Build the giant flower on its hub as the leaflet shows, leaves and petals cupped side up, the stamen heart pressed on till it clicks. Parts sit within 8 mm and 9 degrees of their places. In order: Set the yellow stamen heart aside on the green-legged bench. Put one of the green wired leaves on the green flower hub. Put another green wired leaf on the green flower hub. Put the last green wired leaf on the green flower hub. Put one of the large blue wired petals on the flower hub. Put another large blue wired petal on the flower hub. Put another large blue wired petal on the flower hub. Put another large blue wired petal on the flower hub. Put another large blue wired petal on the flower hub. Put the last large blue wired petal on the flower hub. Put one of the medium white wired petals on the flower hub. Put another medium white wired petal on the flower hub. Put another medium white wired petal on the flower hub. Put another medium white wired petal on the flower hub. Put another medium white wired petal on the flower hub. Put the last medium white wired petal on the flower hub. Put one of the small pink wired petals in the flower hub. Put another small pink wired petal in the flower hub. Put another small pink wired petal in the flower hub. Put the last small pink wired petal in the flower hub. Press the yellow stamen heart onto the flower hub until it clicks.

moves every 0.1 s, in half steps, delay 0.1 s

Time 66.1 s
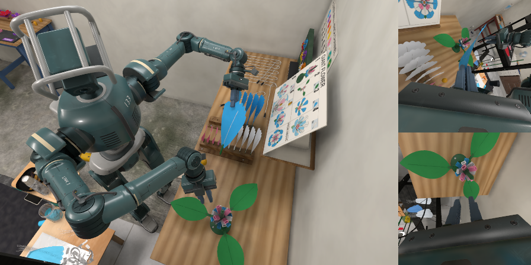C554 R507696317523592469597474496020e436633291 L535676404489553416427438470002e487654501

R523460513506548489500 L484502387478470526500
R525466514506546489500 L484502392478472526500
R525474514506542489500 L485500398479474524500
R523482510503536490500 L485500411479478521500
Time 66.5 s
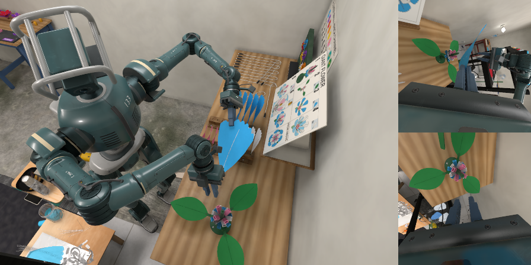C554 R512687320518592466587469461020e441630298 L531676379499538408449420468002e495653495

R520492507500528493500 L486502426481482518500e536496467
R514500505501520496500 L490502447485486513500e531496473
R510508500501510496500e504502508 L494502465488492509500e519498482
R505508496500504497500e502510501 L498502483495496504500
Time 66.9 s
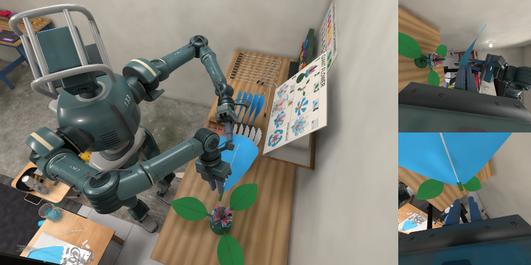C554 R516686322516592464576465445020e444630302 L528676365506526404464411473002e501653489

Re502506501 L499498494
L500500500500500500500
hold
L500500500
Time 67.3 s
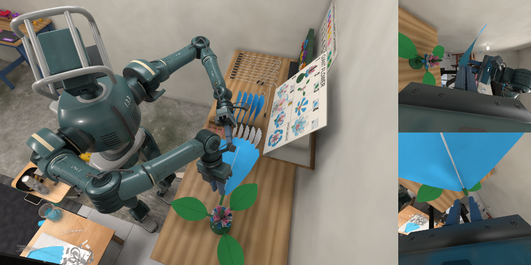C554 R516686321516592464575464444020e444631302 L528676363507525403465410474002e502653488

hold
hold
hold
R508510499503498500500
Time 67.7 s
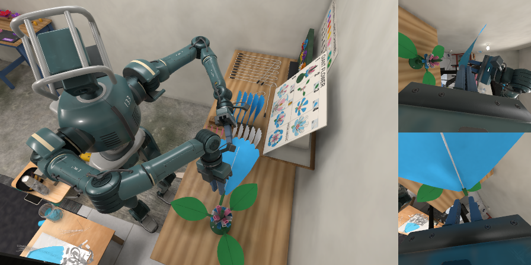C554 R517686321517592464575464444020e444631302 L528676363507525403465410474002e502653488

R516522495503496500500
R515528491
R509530492
R505524494 L500500500
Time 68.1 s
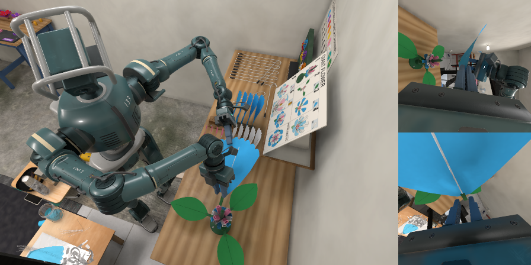C554 R519692320517592465576465445020e445634302 L528676363507525403465410474002e502653488

R502516494
R501508496
hold
hold
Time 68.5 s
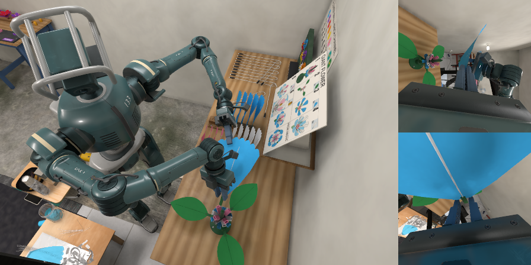C554 R520694319517592465576465445020e445636302 L528676363507525403465410474002e502653488

R500500500501500498480
hold
hold
hold
hold
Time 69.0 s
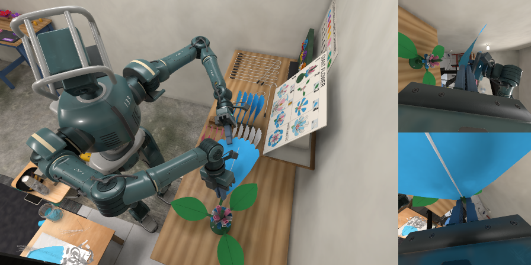C554 R520694319518592466575465445009e445636301 L528676363507525403465410474002e502653488

hold
hold
hold
L500500500500500500515
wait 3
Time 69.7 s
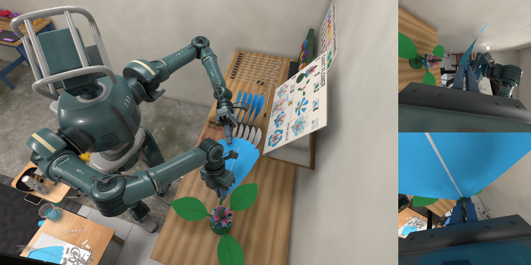C554 R520694319518592466576465445009e445636301 L528676363507525403465410474015e502653488

hold
hold
L499498504
L499496512
L499494522
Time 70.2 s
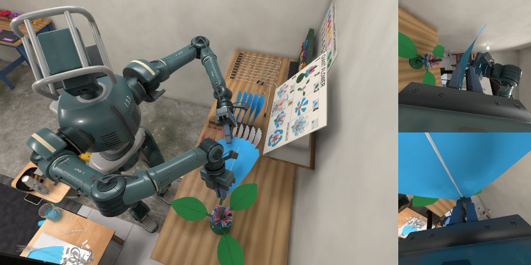C554 R520694319518592466576465445009e445636301 L528676365507525403465410474017e501653489

L497492533
R500502500499496502500 L497492543
R498508499498490503500 L501494548502502497500
R496516499495478504500 L505500552508508493500
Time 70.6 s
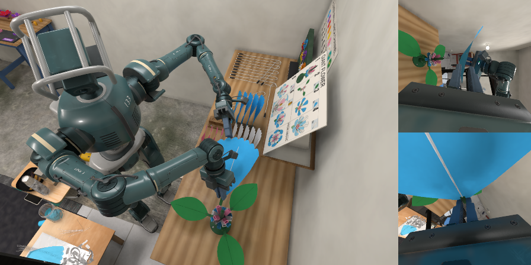C554 R520695319518592465578465448009e445636301 L528674373507526404464411474017e494654496

R491526495494462505500 L513510558514512488500
R488536493491448508500 L520520563519516482500
R485544493490436510500 L526528568521522479500
R482546494489430511500 L531532572525524477500
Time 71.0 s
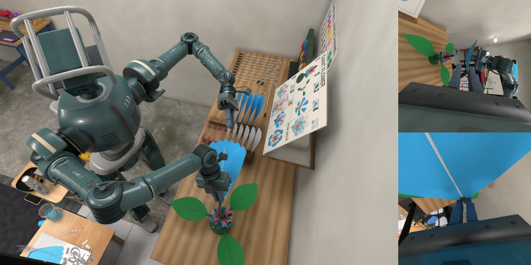C554 R517702318526591467593468483009e442638296 L532678387499538407449420468017e488654500

R478548493487430510500 L533536576527526475500
R476546495487430510500 L532538583527528475500
R474546495489428511500 L533540588527532475500
R471546495489428511500 L534538594528532476500
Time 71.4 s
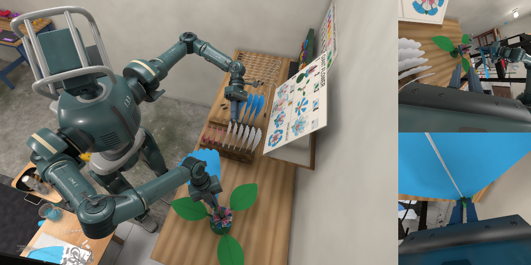C554 R512713316534590475590477538009e436641288 L539686406489556418428439468017e488654500

R468546496489432511500 L534538597528532476500
R468542496490434510500e477504477 L534536600528534476500
R470540497490434510500e475506476 L533534601530534478500
R471540495490438510500e477508480 L532532603529534479500
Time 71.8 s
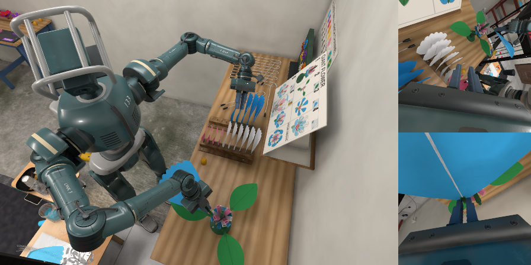C554 R505723315537592485560488579009e430643282 L547694428482574436412459477017e490653498

R472542494491440508500 L529532603529534482500
R478538493491442505500 L529530603531534483500
R482536491492446504500 L526528604529534485500
R486536489493450502500 L521528597527532488500
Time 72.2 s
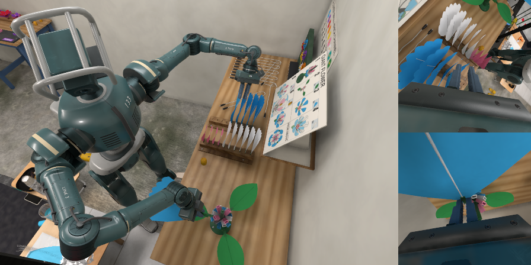C554 R500732314537593495521497598009e426646278 L553700451479588458403474495017e493654496

R493534487494452501500 L517526589526528492500
R498532486496458499500 L516526575522524494500
R503528490497466498500 L509526557516520495500
R508522493498476499500 L504522538512514497500
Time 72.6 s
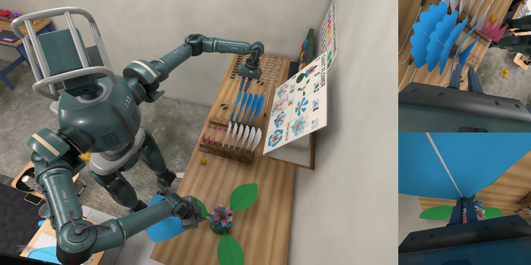C554 R500739311538593504489501599009e424650276 L556706468477594477403479510017e495654495

R512516497499486502500 L501518521507508498500
R511508499 L501514508
R506504499498498499500
hold
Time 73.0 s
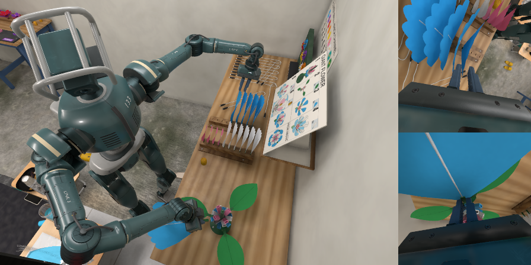C554 R502741310537593505482501598009e425651277 L557709471477595480403479513017e495654495

R499500502
hold
hold
hold
R502500501 L500502497503500500500
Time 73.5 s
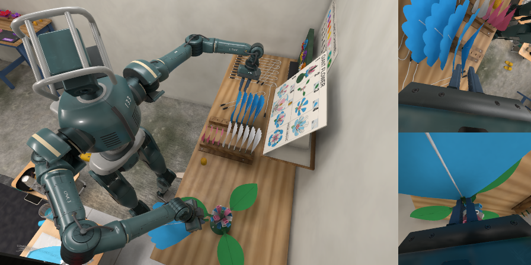C554 R501741310537593505482502598009e425651277 L557709470477595480403479512017e495654495

R505500504502500501500 L499506494
R506502505 L498510496
R508504503 L497512498
R509504502 L497510498
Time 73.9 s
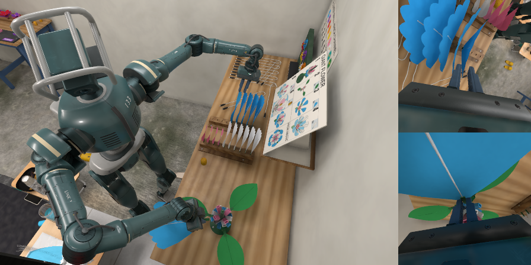C554 R503741311537593506482501598009e426652278 L556711470477596481403479512017e495654495

R510504500 L497510498
R509504502 L497510498
R509504502 L498512499
R509504502 L498510499
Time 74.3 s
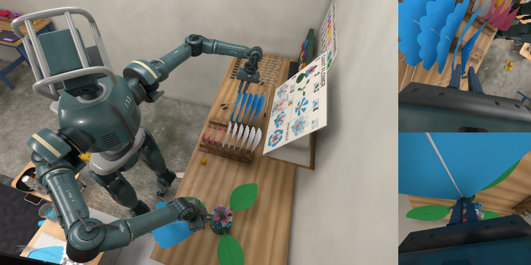C554 R505742311537593506482501598009e428653279 L556713469477596481403479512017e494654495

R509504502 L498510499
R509504502 L497510498
R510504503 L497510498
R510504503 L498510499
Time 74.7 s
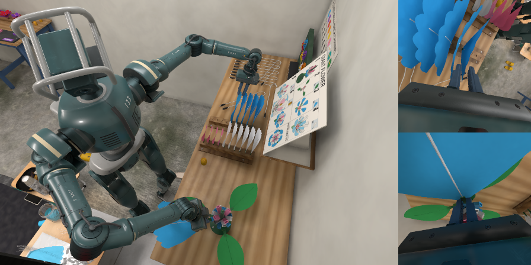C554 R507743312537593506482501598009e429654280 L555715469477596481403479512017e494655495

R509504502 L498512499
R509504502 L497512498
R509504502 L497510498
R510502503
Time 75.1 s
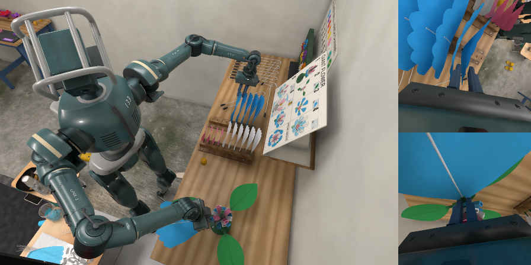C554 R509744312537593506482501598009e431655281 L554718468477596481403479512017e494655495

R510504503
R510504503
R509502502
hold
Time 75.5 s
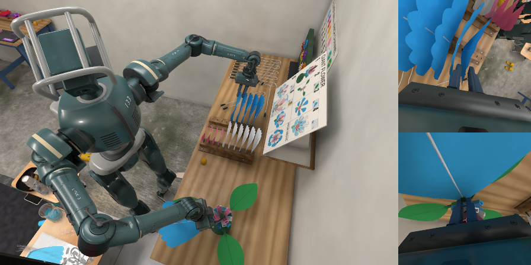C554 R511745312536593506482501598009e432657283 L554718468477596481403479512017e494655495

R503500500
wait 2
R502500501500500500510 L500500500500500500483
R502500501500500500507
hold
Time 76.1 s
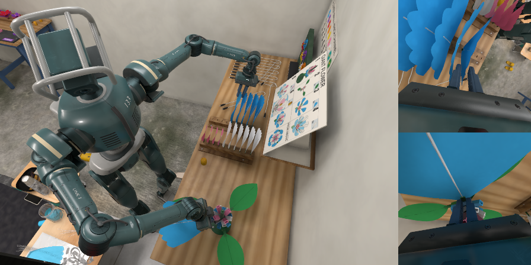C554 R511745313536593506482501598015e432657283 L554718468477596481403479512010e494655496

hold
hold
hold
R501494498 L500496500
R500484497 L497486500
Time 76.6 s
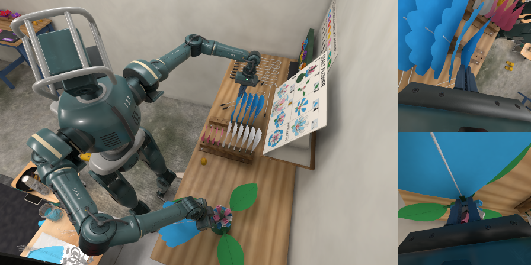C554 R511745313536593506482501598016e432657283 L554718468477596481403479512001e494655496

R495470496500504500500 L496476502500500497500
R492456497501508498500 L493470502498502496500
R495448496502518501500 L492462501498500496500
R492448494504536508500 L490458503
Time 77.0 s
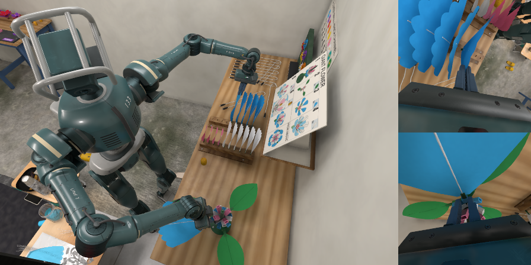C554 R510738312536593505487500599016e430651281 L553712469479596481403481513001e491654498

R492454494506550512504 L482446494493496502500
R492456494507560513500 L470428480485490506500
R492456497507566513500e511462516 L462416464480484510500
R491456498507570513500 L456416449473480515500
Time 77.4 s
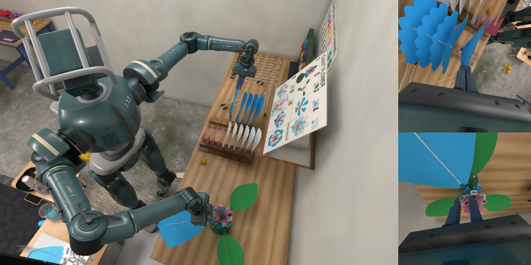C554 R508728311528596497527495596020e432644283 L548698466478594473402480509001e487653501

R492454501507572513500 L460430441474480518500
R492454504507570513500 L467446444479484517500
R492454507505570514500 L476458439483486519500
R489454511505572514500 L482464425486484525500
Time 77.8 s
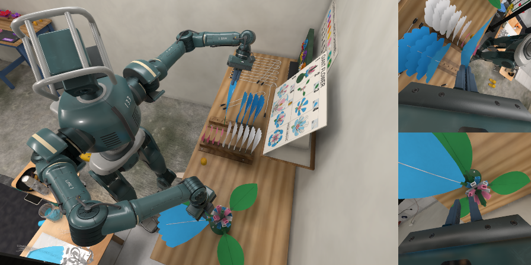C554 R506717312515598491573495568020e435637288 L540684453473584454405469499001e485653501

R488452516504572511500 L488470405491486531500
R488452519503572510500e512466527 L493478388498488536500
R489452521501572511500 L497486379505488539500
R488452526500572513500 L498492378510490540500
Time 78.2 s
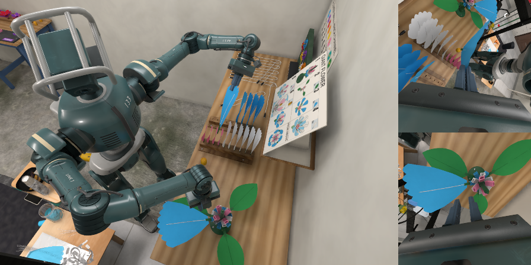C554 R503707316502599489598501520020e437631293 L537678431458574447416446491001e497653493

R486454532500572513500e508488519 L497492376511490541500e572494426
R486454535500570513500e516478532 L494488377514488541500e566490424
R489456537499572514500 L491484377517486541500
R494456544496572515500 L490486379518486539500
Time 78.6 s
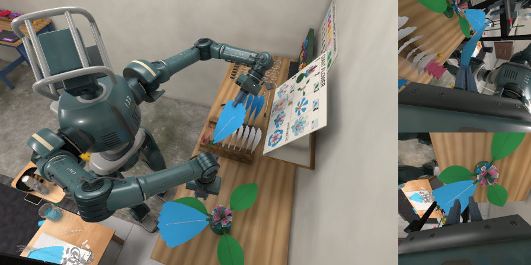C554 R500696323487599494593510466020e441626300 L536675404440563450438425478001e512652475

R496460548496570515500 L488488377520484536500
R496462548496568515500 L487488379522484534500
R496470545495564514500 L487488389520484533500
R498480542496554512500 L489490406518486526500
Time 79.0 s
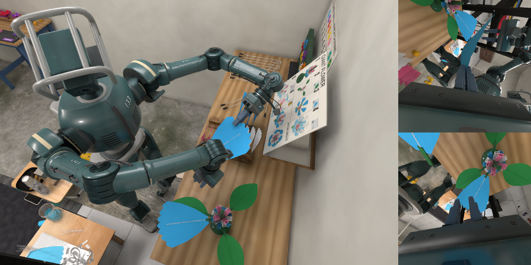C554 R499687334474597502561518423020e444624308 L533672377430553452464416460001e520652455

R498492532498538509500 L492494431514488518500e512492449
R497504520499524504500 L494496455509492512500
R497508510499512502500 L495498476502496507500
R498506503 L499500492500498503500
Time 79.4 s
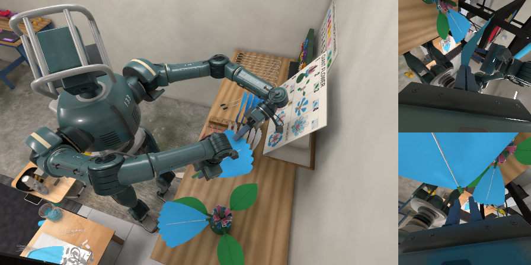C554 R499686340470595508538520410020e446624310 L531671363426548452478416450001e522651447

hold
R500500500500500500500
hold
hold
R500510500501500498500
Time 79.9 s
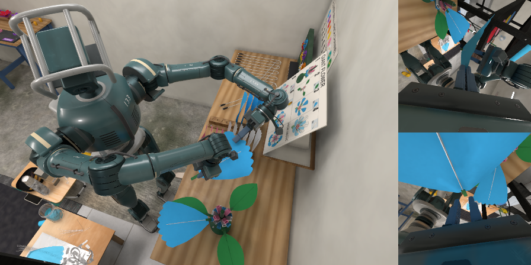C554 R499687340470595508538520409020e446624310 L531671363426547452479416449001e522651447

R499522502
R496528502501500498500
R493528502
R493522502
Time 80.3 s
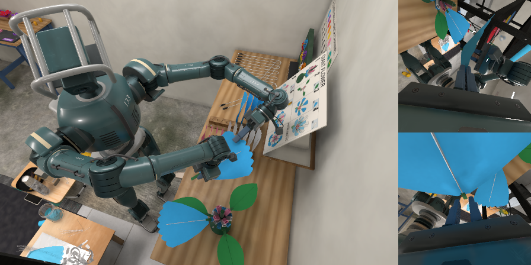C554 R498691340471595509538520410020e446626308 L531671363426547452479416449001e522651447

R493516502
R497508500
hold
hold
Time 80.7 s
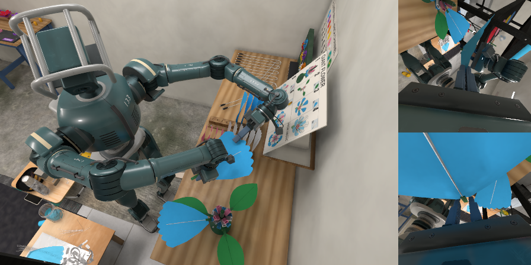C554 R497694341471595509538520410020e446626308 L531671363427547452479416449001e522651447

R500500500500500500480
hold
hold
hold
